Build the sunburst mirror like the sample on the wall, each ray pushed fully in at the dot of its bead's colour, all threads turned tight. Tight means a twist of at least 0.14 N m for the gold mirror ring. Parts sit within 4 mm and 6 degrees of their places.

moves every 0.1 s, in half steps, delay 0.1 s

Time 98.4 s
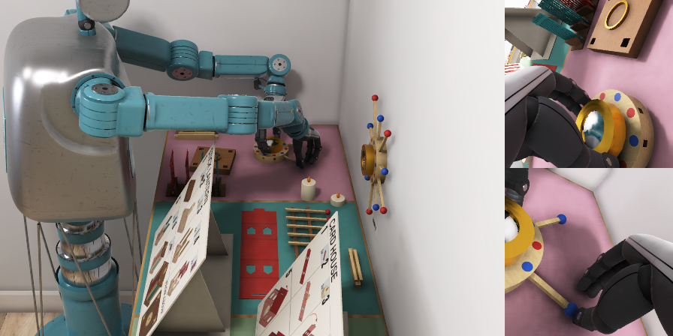C532 R536764686500600500568500573021t511528624i521564625m505564625e489688609 L512759702522597487548501588062t515492624i521415625m503416625e448703721

hold
Rt515503499
R492502511t509505500i500498500m500498500 L500518500
R506502499t505505499i500499500m499500500 L500512500
R519498485t504511498i500495499m500498499 L500508500
R525482479t503518495i500491497m500495498 L500502500500500500500
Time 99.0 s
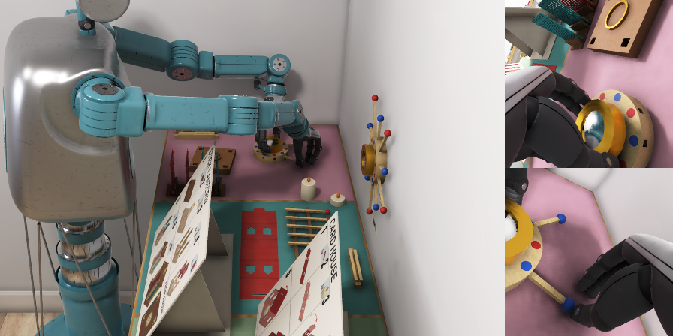C532 R537764685500600500568500573014t516533624i521562625m504563625e489688608 L512759702522597487548501588062t515492624i521415625m503416625e448703721

R521462480t502519493i499488496m500494498e512470480 L500494500
R504440477498496496500t501514495m500495499 L500484500500496500500
R489428467499488494500t499489504i500505503m500502502 L499476498500492500500
R475444445499480489500t499491504i501504502m500503502 L499482498500482500500
R464468426498472488500t499489504i501504502 L499492498498474501500
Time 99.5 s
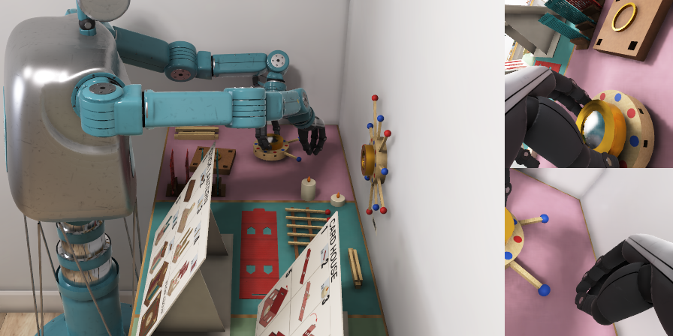C532 R537750676505600500562497578005t516539623i521559625m504560625e494676595 L512755702523597489541501591062t515492624i522415625m503415625e445706724

R459480413496466489500e510460397 L499498498498468501500
R464480406496464493500e501460397 L497498499500466500500
R473478401495466498500t500498500e492462402 L497498499500464500500
R481476399493468504500 L499498498500464500500
R487480398491468509500 L501498497499468498500
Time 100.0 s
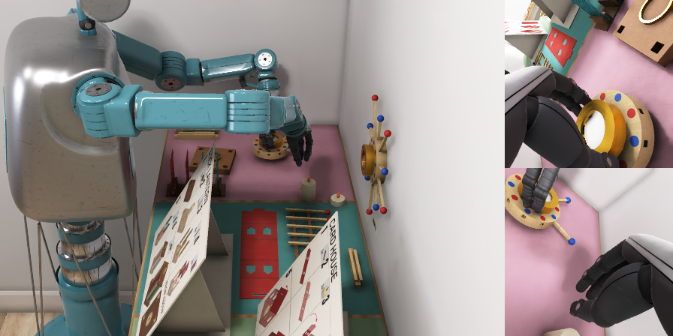C532 R529743651511599498536498593012t515533625i521560626m504560625e493666568 L512755702525597496511501599062t515492624i522415625m503415625e437716728

R490490403493466513500 L499500498499472498500
R497508415497468515500 L499500498500474500500
R502528428500470516500 L500500500500478500500
R507540446502474517500 L500506500500484500500
R508546461503478514500 L500514500500490500500
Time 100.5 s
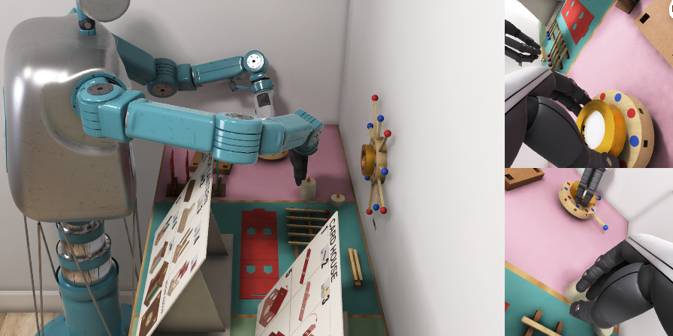C532 R528748630497600498507502600012t515533625i521560626m504560625e489675553 L512756702526597502488501599062t515492624i522415625m503415625e431721729

R507546471504484511500 L500518500500494500500
R504544482502488508500 L500516500
R501536490
R501528497500498500500 L499502498
R502516499
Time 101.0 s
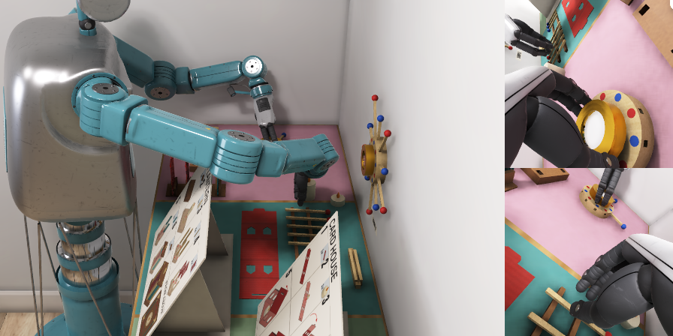C532 R529757626493600500499500600012t515533625i521560626m504560625e489684555 L512759702525597503486501599062t515492624i522415625m503415625e430722729

hold
R500500500500500500500 L500500500
hold
hold
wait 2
R497498499
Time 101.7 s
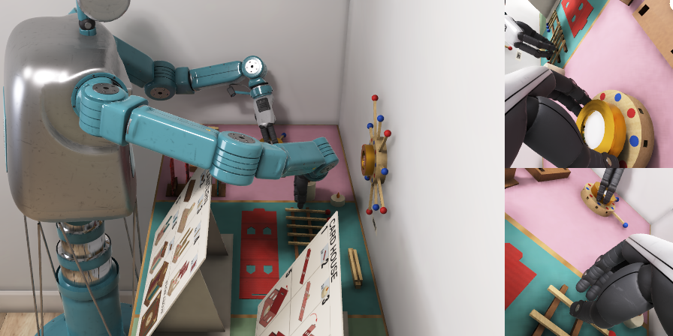C532 R529758626493600500499500600012t515533625i521560626m504560625e489684555 L512759702525597503486501599062t515492624i522415625m503415625e430722729

hold
hold
hold
R503516501e502504508 Lt501489500i499507500m500504500
R503530501500498500500e503512514 Lt500501500i500501500m500501500
R502532499 Li500499500m500499500
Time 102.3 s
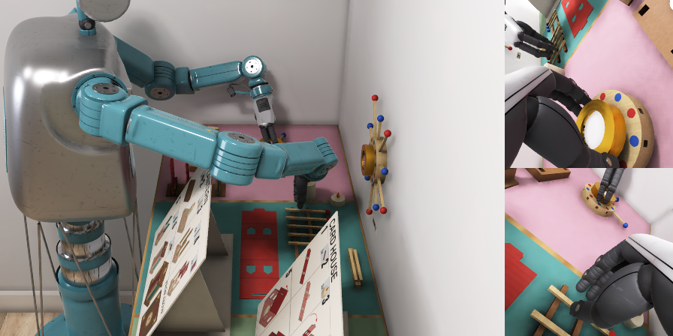C532 R528760626493600500499500600012t515533625i521560626m504560625e489685556 L512759702526597503486501599063t515493625i521414625m503415626e430722729

R502524499 Lt500501500i500498500m500498500
R500514500 Lt500501500i500498500m500498500
L498500501500502500500t500502500i500497500m500497500
L499500503500514500500t500505500i500496500m500495500
R500500500 L501500502500526500500t500503500
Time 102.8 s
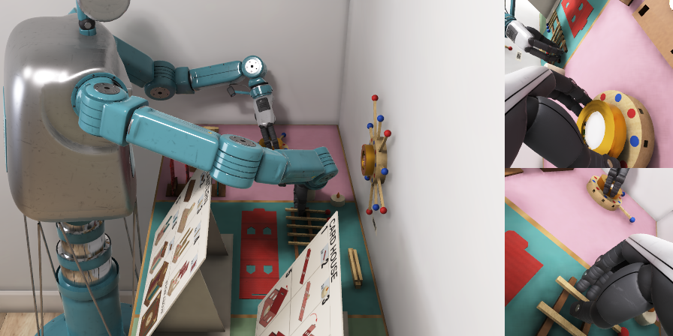C532 R529764626493600500498500600012t515533625i521560626m504560625e489687557 L511759702526597502488501599069t515496624i522411625m503412626e431721729

L500498500500534500500m501497500
L500500500500534500500
L501500502500534500500
L501500502500534500500
L501500502500534500500
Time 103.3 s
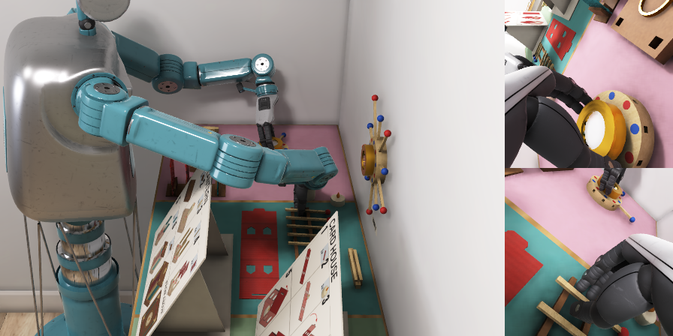C532 R529764626493600500498500600012t515533625i521560626m504560625e489687557 L512758702525597494519501598075t515498625i522408625m504408626e439714727

L501500502503534501500
L501500502503534501500
L500500500502532499500
L500500500500520500500
hold
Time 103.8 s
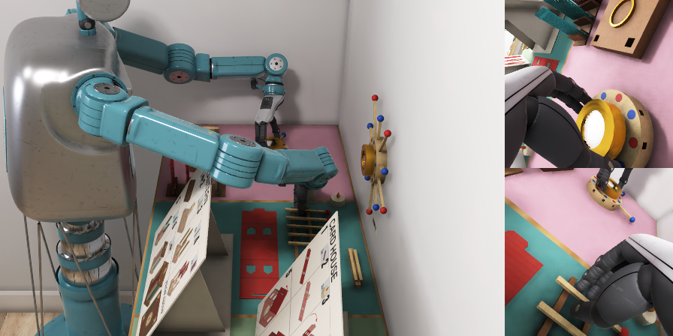C532 R529764626493600500498500600012t515533625i521560626m504560625e489687557 L512759702523597488547500588075t515498624i522408625m504408626e447704722

hold
hold
Rt500506500i500494500m500496500 Lt500496500i500505500m500505500
L498502501502500499500
Rt500506500i500493500m500495500 Lt500495500i500505500m500505500
Rt500506499i500494499m500495500 L500500500t500496500i500501500m500505500
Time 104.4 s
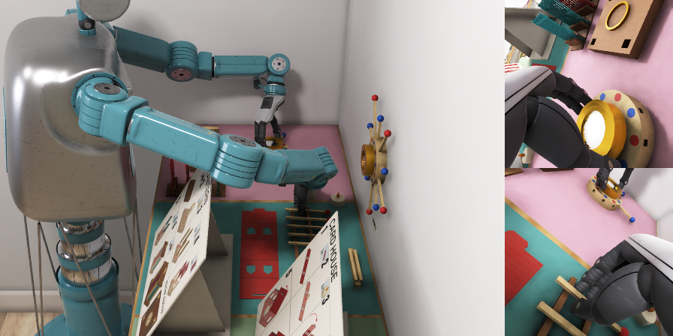C532 R529764626493600500498500600004t515537625i521556626m504557625e489687557 L511759702523597488548500588068t515495624i522412625m504412626e447704722

Rt500501499i500498499m500498500 Lt500496500m500505500
R500496500t501509497i499494498m500498499 Li499504500m500501499
R500482500t502517493i499489495m500497497 Lt500488500i499509500m500503499
R499462503500502500500t503523491i498485494m500494497 Lt501480499i499514500m500506499
R497438511501506497500m500494497 Lt501479498i500515499m500508499
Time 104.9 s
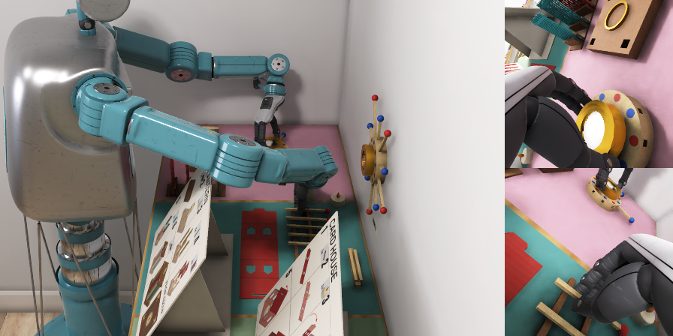C532 R529761626493600500499500600001t515539624i522554626m504556625e489685556 L511759702523597488548499588064t515493625i521413625m504414625e447704722

R493420520502514495500t503521492e498446476 L500500500t501479498i500516499m500509499
R489412534502524492500t503520492e497432479 L500504500
R485416552504532491500i500485493e501430493 L500506500m500508499
R491440576505536493500e511434528 L500510500i499515499
R497472595504536495500e520446562 L500514500
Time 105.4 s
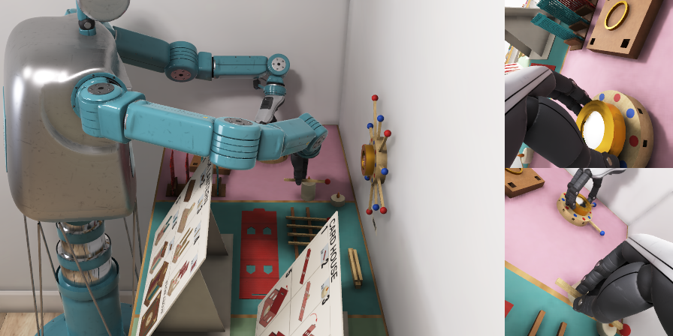C532 R527741635500600503518498598000t514540624i521554626m503556625e489669555 L511759702523597488548500588063t515493625i521414625m504415625e447704721

R505502605502534499500e525464591 L501516502
R509524604503534501500 L501518502
R514536604504534500500e517506607 L500520500
R515542603504532500500e511532599
R517548598504532500500
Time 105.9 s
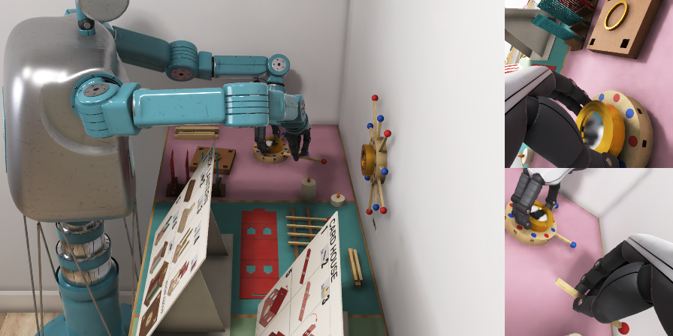C532 R528744663502600505547495588000t514540624i521554625m503556625e495666581 L511759702523597487548500588063t515493624i521415625m504415625e447703721

R517550589504530498500
R511550574504526498500
R507550558502520499500e488564557
R501548540502514499500e487560539
R497548524i499486494m501493496
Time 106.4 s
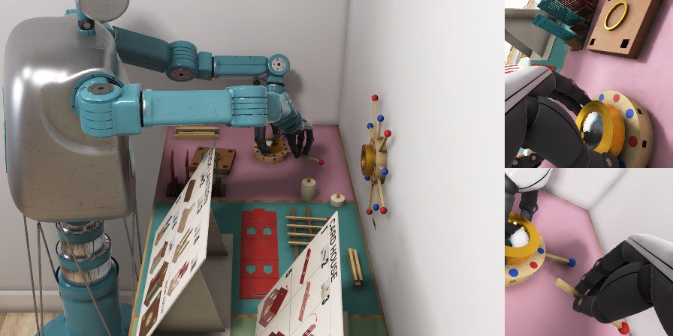C532 R530756683504600506565493576000t514540624i521554625m503556625e493681599 L511759702523597487548501588063t515493624i521415625m504415625e447703721

R498538513
R498526505
R499514503
hold
hold
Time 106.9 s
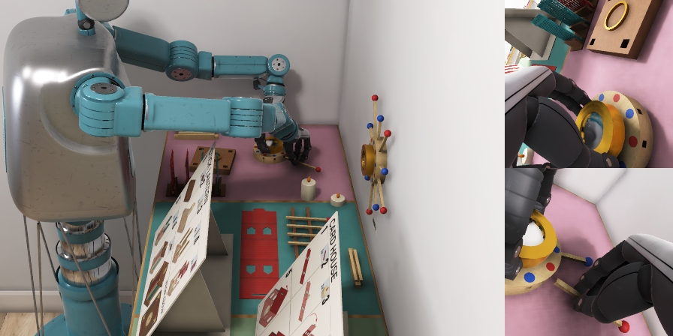C532 R529763685505600507566492575000t514539624i522553625m504556625e491686601 L511759702523597487548500588063t515493624i521415625m504415625e447703721

hold
hold
hold
R504504500
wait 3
R499500503498508501500
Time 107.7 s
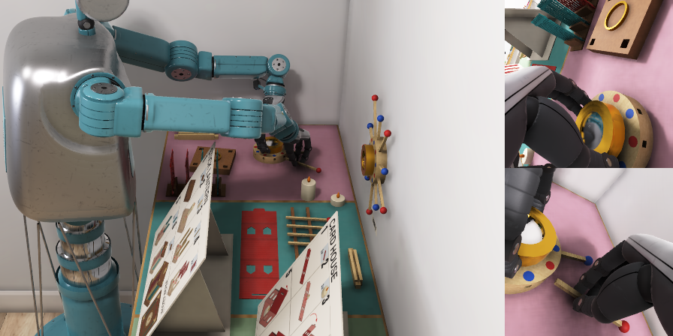C532 R530763685505600507566492575000t514539624i522553625m504556625e491686602 L511759702523597487548500588063t515493624i521415625m504415625e447703721

R497500504498516501500
R496500505498518501500
R497500504498516501500
R497502506498510501500
R497502506t504520492
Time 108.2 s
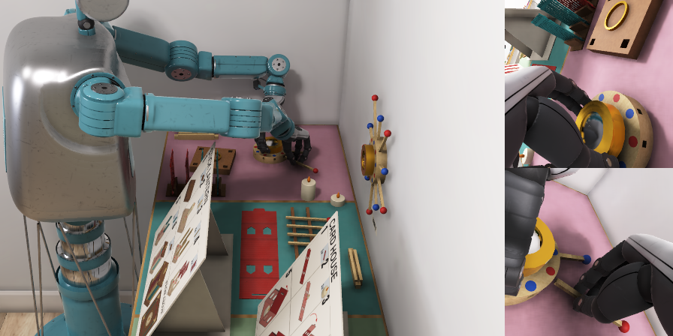C532 R529763686505600504575494565000t514539624i522553625m504556625e491687604 L511759702523597487548500588063t515493624i521415625m504415625e447703721

R497500506
R497500506
R497502506
R496502505
R496502505
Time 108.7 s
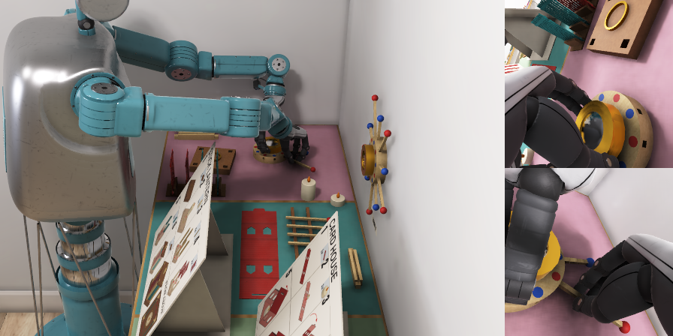C532 R527763687505600504576494565000t515539624i522554626m504556625e490687604 L511759702523597487548500588063t515493624i521415625m504415625e447703721

R497502506
hold
R496502505
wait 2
R499502503500500500500t502510496i498492497m500496498
R501502502t501500500i500499500m500499500
R501500502t500499500i500501500m500501500
R501500502500500500500t500499500i501502500m500502500
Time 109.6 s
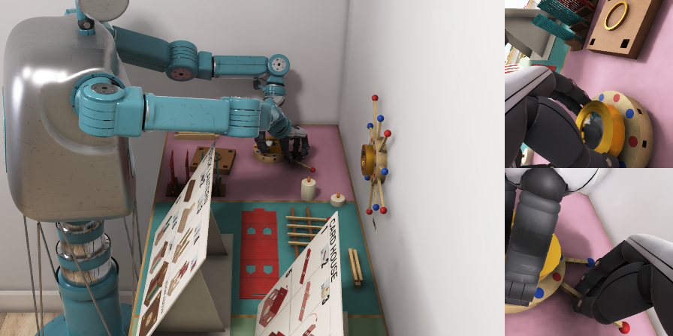C532 R527763687505600504576494565003t514538624i522555626m504557625e490687605 L511759702523597487548500588063t515493624i521415625m504415625e447703721

R503502501t500499500i500502500m500502500
Rt500498500i500503500m500503500
R505496497496496502500t501492500i500509500m500507500
R511490492496490505500i499508500m500506500
R526484481495484507500m500503500
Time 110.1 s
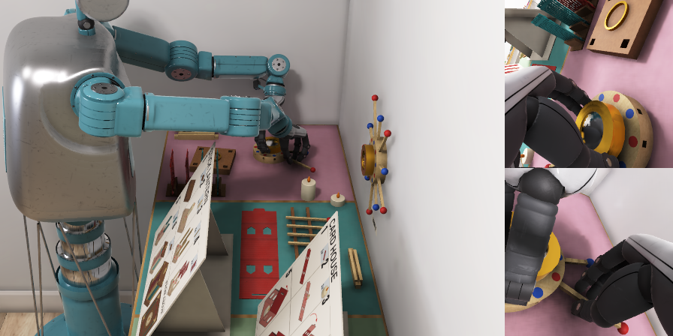C532 R528762687504600502574496568017t515531624i522563626m504564625e491686604 L511759702523597487548500588063t515493624i521415625m504415625e447703721

R539482472495482507500e509478488
R552488462496488505500e507486485
R560498456
R560504456
R553506464
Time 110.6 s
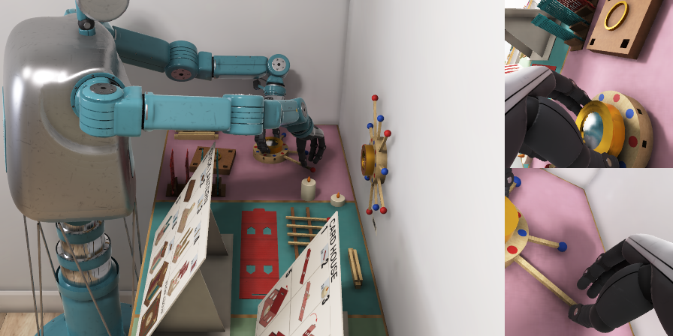C532 R541759676500600500568500574020t515529624i521565626m504564625e492684600 L511759702523597487548500588063t515493624i521415625m504415625e447703721

R541514480
R533522493
R521524505
R512518509
R507510505
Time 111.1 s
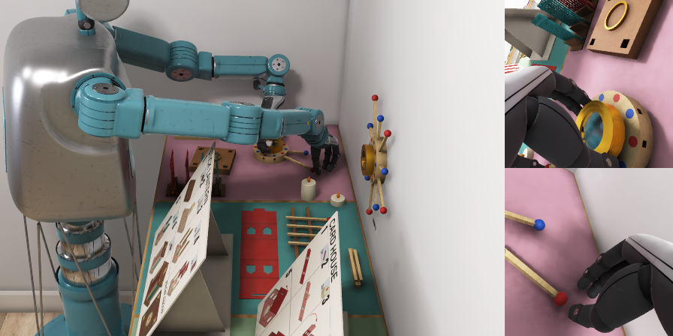C532 R548763674500600500568500574020t515529624i521565626m504564625e490690604 L511759702523597487548500588063t515493624i521415625m504415625e447703721

R504506503
hold
hold
R499502503
R494502506
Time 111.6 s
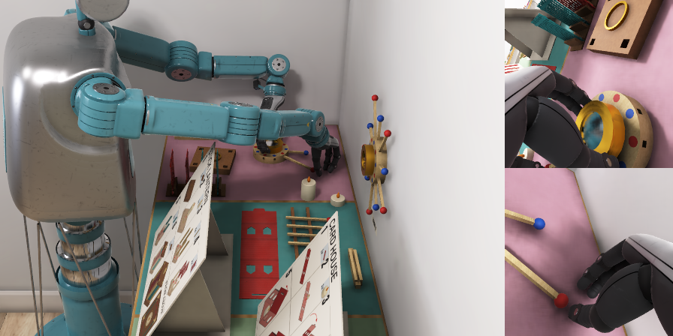C532 R548764675500600500568500574020t515529624i521565626m504564625e489691604 L511759702523597487548500588063t515493624i521415625m504415625e447703721

R491500509
R489500513
R487502514
R486504517501500502500t502501500
R485502519
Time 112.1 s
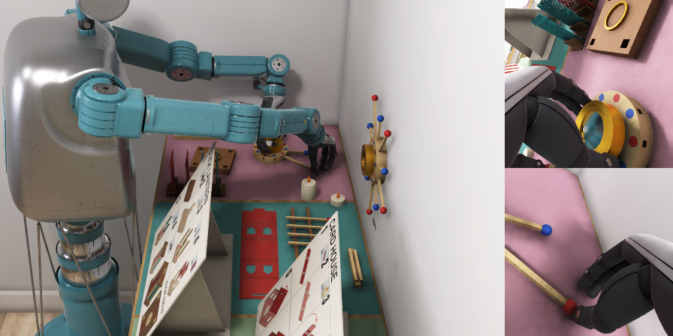C532 R546764677500600500568500573021t510529624i521565626m504564625e490690605 L511759702522597487548500588063t515493624i521415625m504415625e447703721

R482502521t507501500
R478502523t510501500
R476504527t513502501
R477502529t516503501
R477502529t518504500
